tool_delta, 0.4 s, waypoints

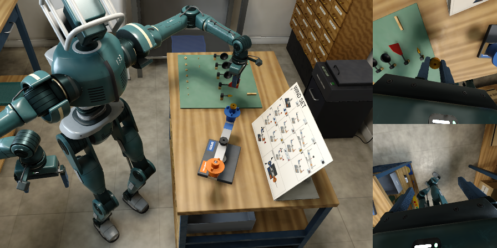R -406 917 561, 0 100 -1, -98 -1 -19, 110. L 266 993 1177, 2 100 -1, -46 0 -89, 25. Base. Camera 1182, 3 74 67, 100 -4 0

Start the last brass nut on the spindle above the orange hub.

R500500500 L533631447499499448475 B500500500
